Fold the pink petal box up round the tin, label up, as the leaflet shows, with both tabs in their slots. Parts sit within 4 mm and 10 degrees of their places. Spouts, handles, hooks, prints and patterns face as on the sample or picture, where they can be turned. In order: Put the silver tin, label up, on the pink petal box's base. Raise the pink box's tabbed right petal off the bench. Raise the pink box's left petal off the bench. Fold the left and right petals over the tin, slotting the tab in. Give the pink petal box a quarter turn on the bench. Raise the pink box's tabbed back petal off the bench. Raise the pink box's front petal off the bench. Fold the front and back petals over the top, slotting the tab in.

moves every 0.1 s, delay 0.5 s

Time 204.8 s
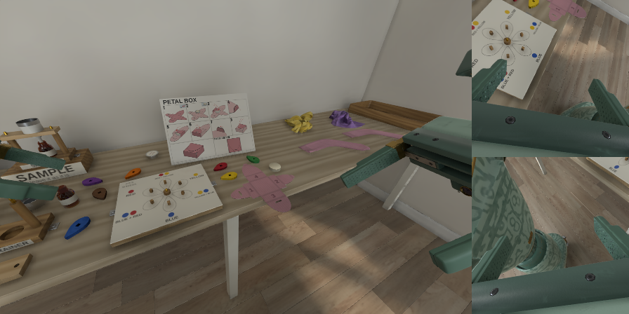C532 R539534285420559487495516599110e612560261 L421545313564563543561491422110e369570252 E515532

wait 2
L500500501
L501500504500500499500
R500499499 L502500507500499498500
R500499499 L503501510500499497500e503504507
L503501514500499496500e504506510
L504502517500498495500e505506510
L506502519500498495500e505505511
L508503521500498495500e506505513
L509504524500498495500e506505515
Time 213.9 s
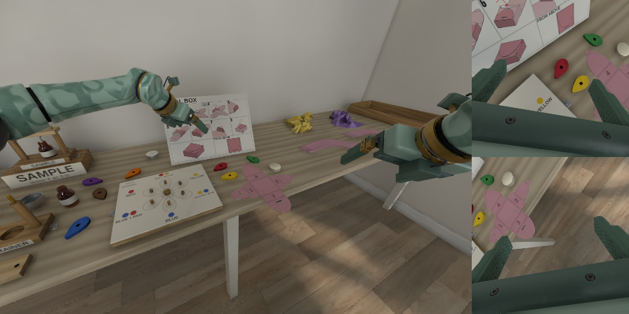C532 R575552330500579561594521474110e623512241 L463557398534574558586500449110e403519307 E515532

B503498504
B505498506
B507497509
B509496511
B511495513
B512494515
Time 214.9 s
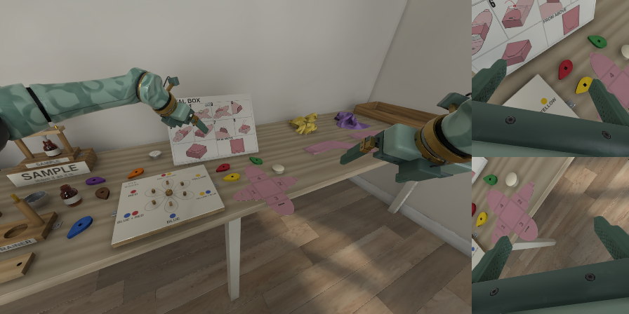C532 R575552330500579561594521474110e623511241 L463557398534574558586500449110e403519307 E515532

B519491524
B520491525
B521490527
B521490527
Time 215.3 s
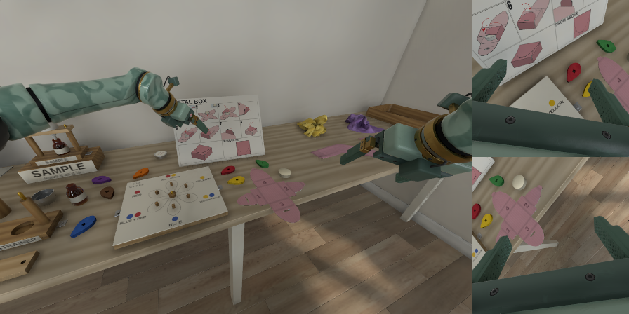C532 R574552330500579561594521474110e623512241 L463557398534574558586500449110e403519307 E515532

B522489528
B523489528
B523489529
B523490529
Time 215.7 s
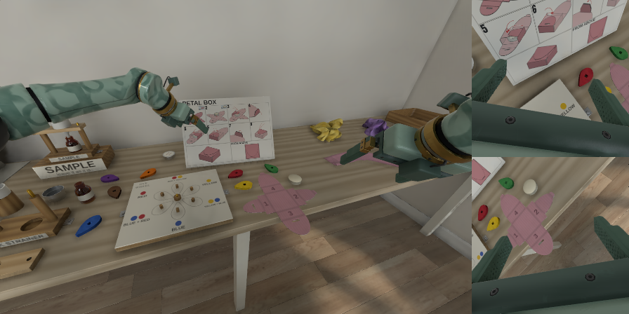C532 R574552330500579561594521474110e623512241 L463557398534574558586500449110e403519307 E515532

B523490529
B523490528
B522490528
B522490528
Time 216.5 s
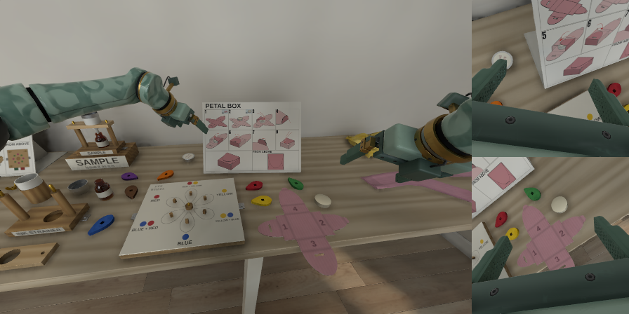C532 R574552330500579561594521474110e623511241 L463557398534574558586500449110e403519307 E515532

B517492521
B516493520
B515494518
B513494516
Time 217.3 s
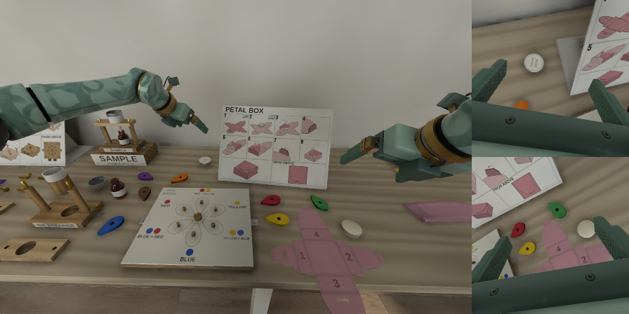C532 R574552330500579561594521474110e623511241 L463557398534574558586500449110e403519307 E515532

B504498505
B502499502
hold
hold
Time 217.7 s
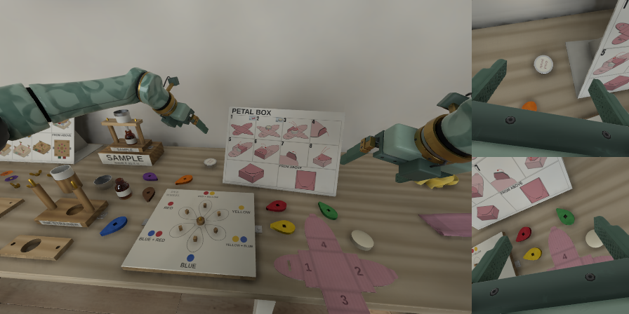C532 R574552330500579561594521474110e622511241 L463557398534574558586500449110e402519307 E515532

hold
hold
R500503500e502509503 L500503500e499507502
R500510501e506528508 L500512500e497522505
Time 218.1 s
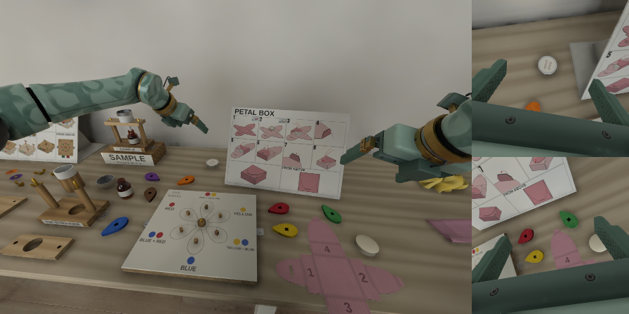C532 R574552330500579561594521474110e622511241 L463557398534574558586500449110e402519306 E515532

R501520502499500500500e509544513 L500522501499500500500e495536508
R502524501e509548513 L500525502e495540509
R501523499e508546512 L500523500e494540508
R500517498501500499500e506542512 L499516498e494537507
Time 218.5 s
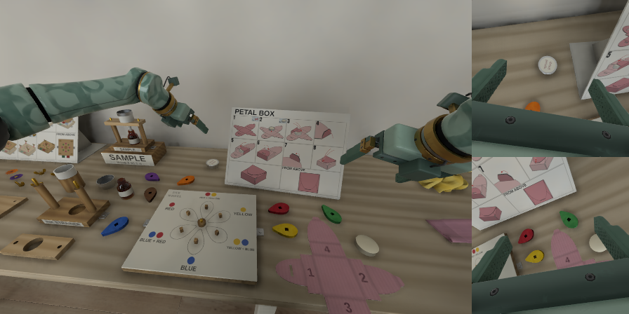C532 R574552330500579561594521474110e623511241 L463557398534574558586500449110e403519307 E515532

R499509498e504533510 L499508497e496530506
R499501498501500500500e501518506 L499500498e498517502
R499497498e500507502 L500496498501500500500
Re500501500
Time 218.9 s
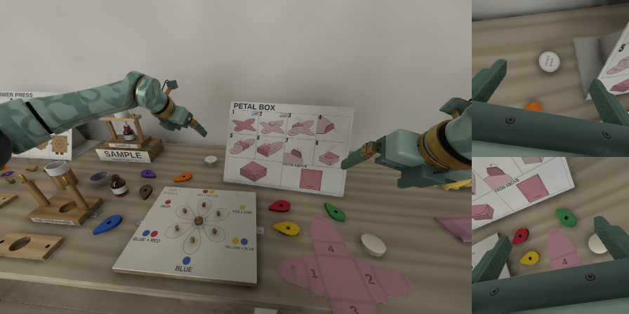C532 R574554327499580560594521474110e625520242 L462559395534575557586499449110e400525305 E515532

hold
hold
L502505502500500500476
L505512506
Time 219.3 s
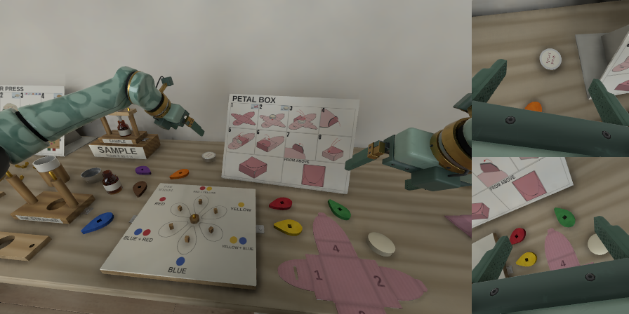C532 R573551323499579561594521474110e626528242 L461555391534574557586500449110e397531304 E515532

L509524512
L513534518
L517541521
L518544523500500500500
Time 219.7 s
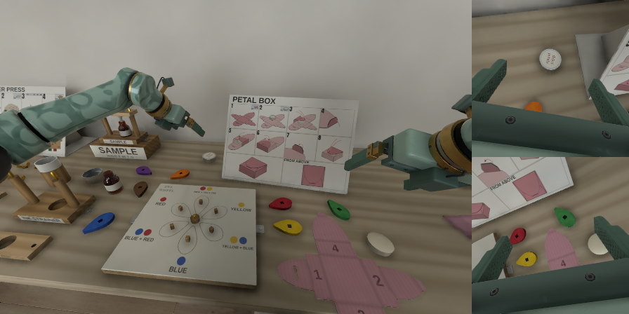C532 R573552324499579561594521474110e626528243 L461556392534574558586500449107e397532305 E515532

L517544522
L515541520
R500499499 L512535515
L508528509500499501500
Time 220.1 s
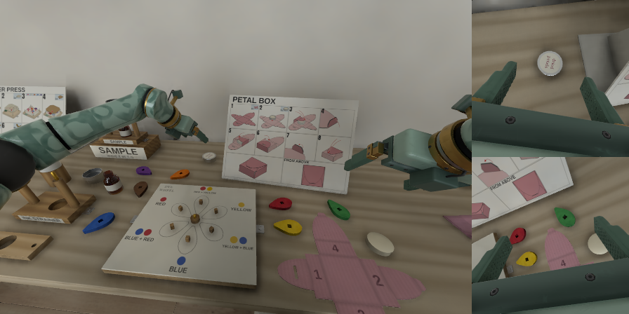C532 R573552324499579561594521474110e626528243 L466568398534574557586500449086e402536308 E515532

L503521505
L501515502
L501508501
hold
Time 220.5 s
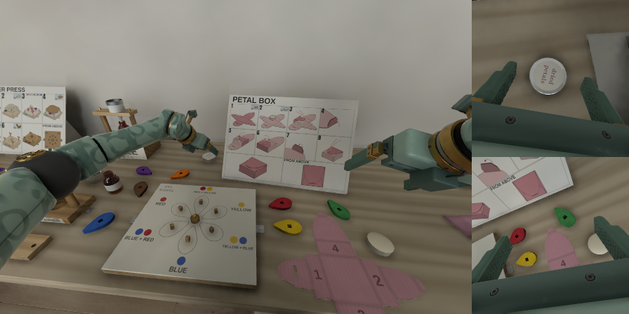C532 R573552324499579561594521474110e626528243 L473586407535575557586499449086e414544313 E515532

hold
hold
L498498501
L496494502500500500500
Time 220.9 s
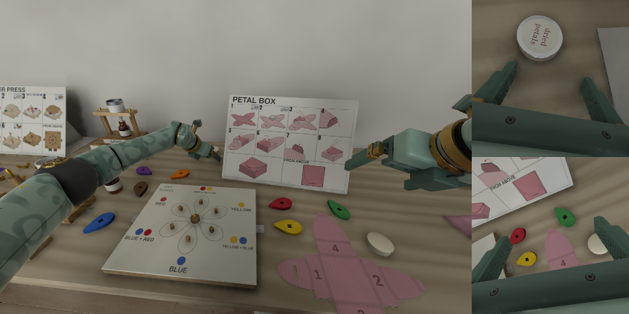C532 R573552324499579561594521474110e626528243 L475594409534575557586500449086e420549315 E515532

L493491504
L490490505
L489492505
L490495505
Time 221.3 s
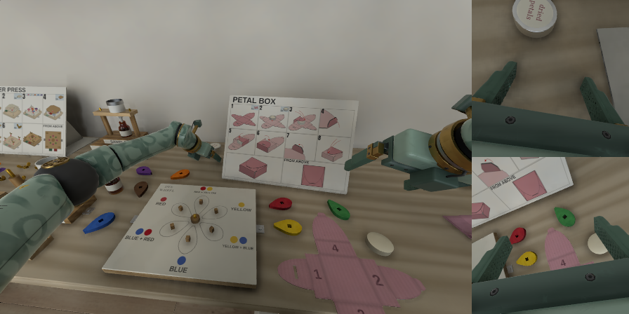C532 R573552324499579561594521474110e626528243 L474594409534575557586500449086e420549315 E515532

L493498503
hold
hold
hold
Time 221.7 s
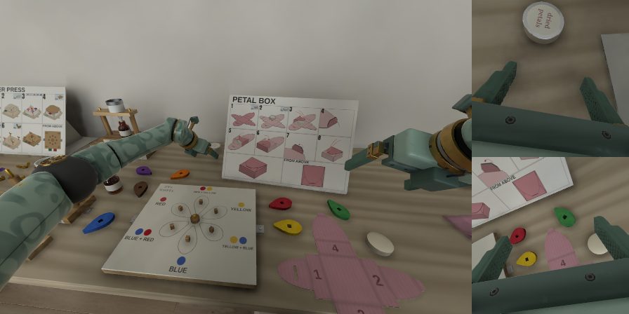C532 R573552323499579561594521474110e626528243 L471591411534575557586500449086e420548315 E515532

B501500500
B504499500
B507498500
B510497500
B513496500
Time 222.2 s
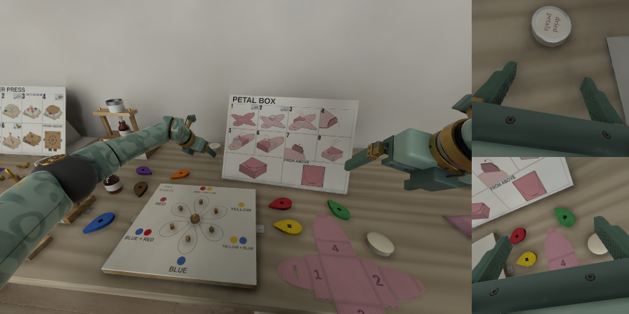C532 R573552323499579561594521474110e626528243 L469590413534575557586500449086e420548315 E515532

B516496500
B516496500
B516496500
B514496500
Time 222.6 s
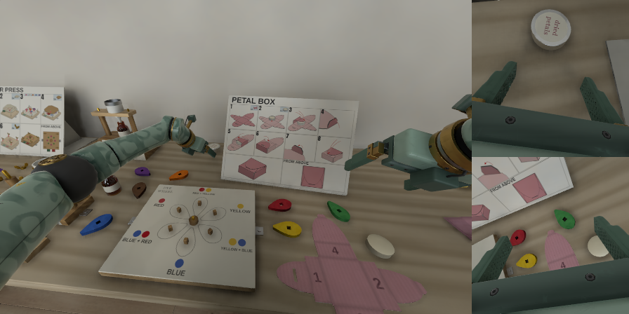C532 R573552323499579561594521474110e625528242 L469591413534575557586500449086e419548314 E515532

B512497500
B509498500
B505499500
hold
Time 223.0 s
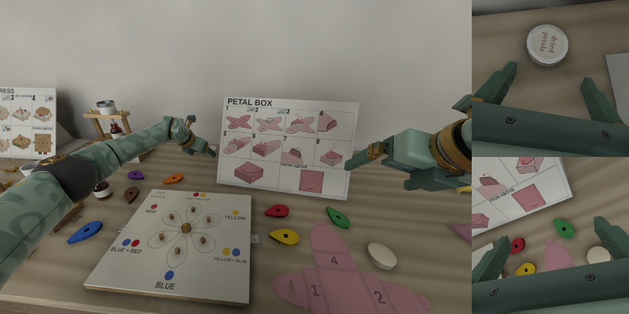C532 R573552323499579561594521474110e625528242 L469591412534575557586500449086e419548314 E515532

hold
hold
hold
L499501507502499499500
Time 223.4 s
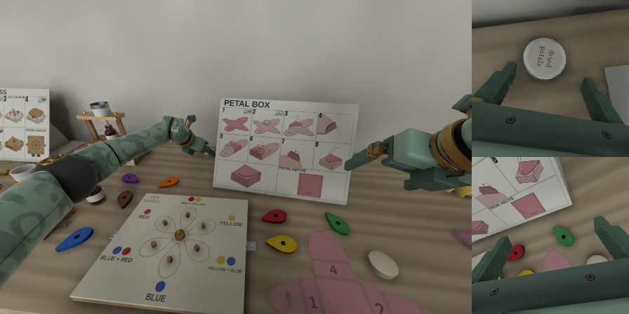C532 R573552323499579561594521474110e625528242 L469591412534575557586500449086e420548314 E515532

L498501513504497498500
L500503514505497497500
L503503512506497497500
L504504510506497498500
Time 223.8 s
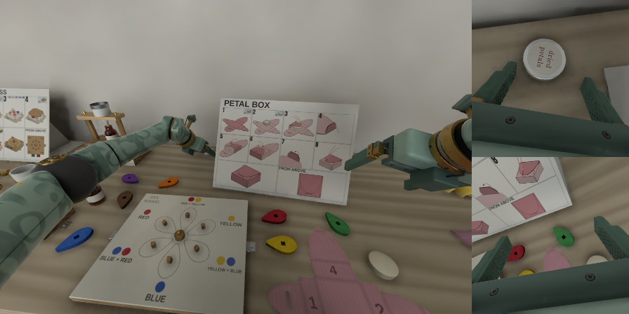C532 R573552323499579561594521474110e626528243 L469591413534575557586500449086e420548315 E515532

L505504508505497498500
L503502504
hold
hold
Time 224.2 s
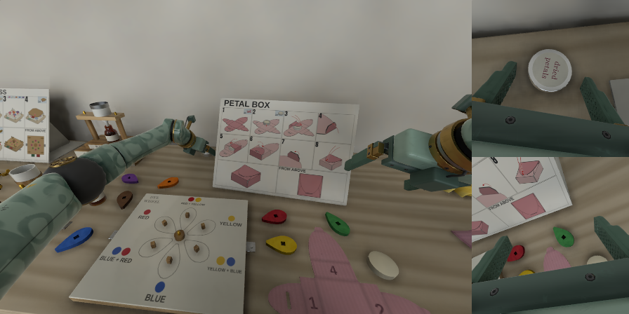C532 R573552323499579561594521474110e626528243 L469592418534570562588500452086e423549315 E515532

L500499499501500500465
hold
L500500500500500500500
L499499500
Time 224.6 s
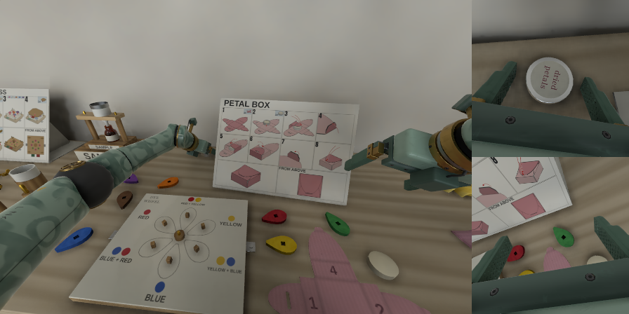C532 R573552323499579561594521474110e626528243 L470593420534566567590500455086e426552316 E515532

hold
hold
L500499499
hold
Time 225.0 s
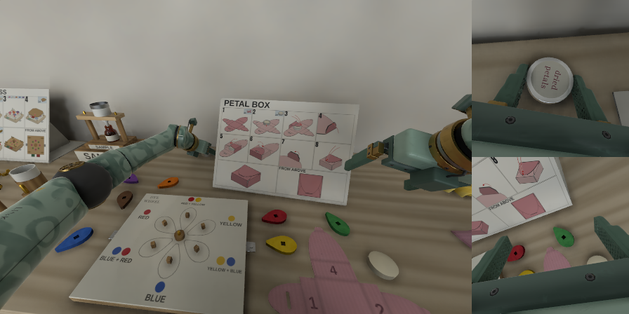C532 R573552323499579561594521474110e626528243 L471593420534565568589500455058e425552316 E515532

hold
L499494497
L498488493
L495482484
L492479473
L489481461
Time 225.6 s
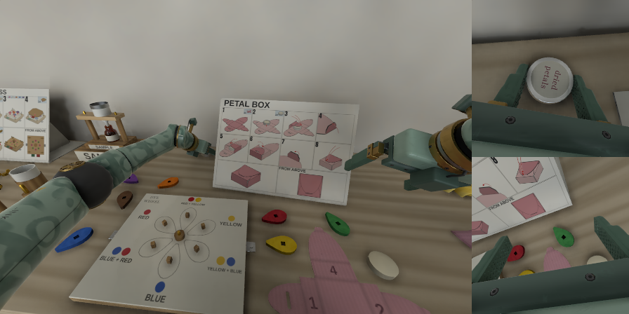C532 R573552323499579561594521474110e626528243 L470593420534566568589500455058e426552316 E515532

L488484454
L488487451
L488487451
L489487451
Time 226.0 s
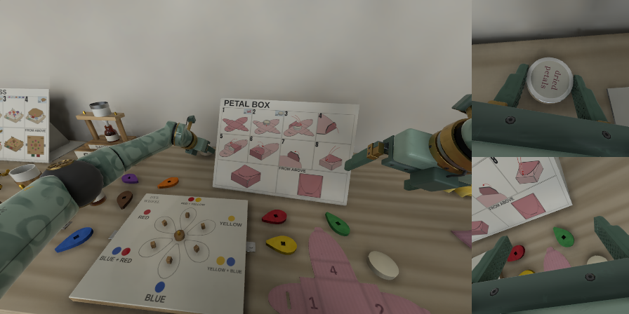C532 R573552323499579561594521474110e626528243 L470589417533566568590500456058e419550314 E515532

L489487451
L493487451
L501489452
L515492455
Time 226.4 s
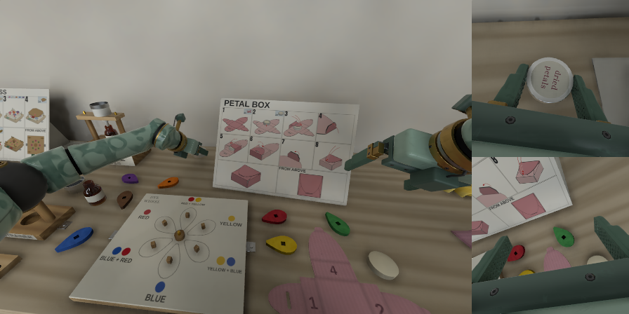C532 R573552324499579561594521474110e626528243 L465582399533565568590500456058e399546306 E515532

L528494458
L535496462e509496510
L537497464500501500500e515496515
L538497465e521497519
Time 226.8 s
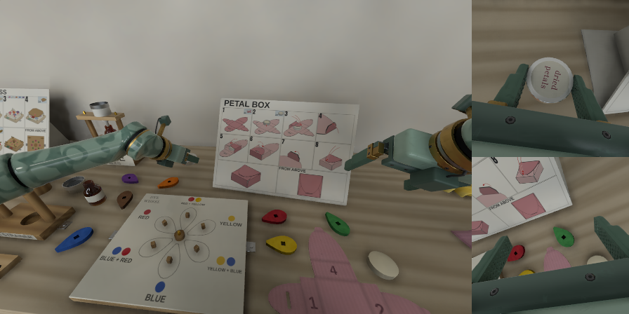C532 R573552324499579561594521474110e626528243 L460577378534565568590500455058e385544295 E515532

L538497465e524498521
L536497467e526496521
L530498471
L522498478
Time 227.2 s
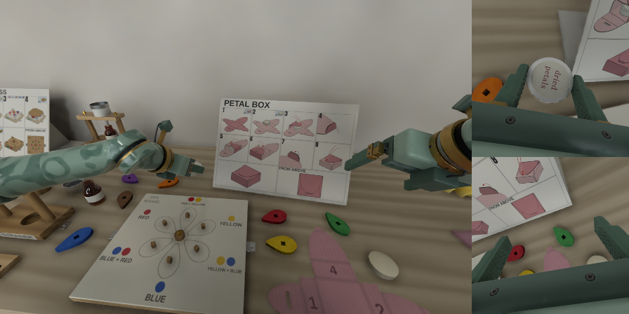C532 R573552324499579561594521474110e626528243 L470575360534566568589500455058e384543295 E515532

L513498487e512494508
L506499494e507495504
Le501498501
hold
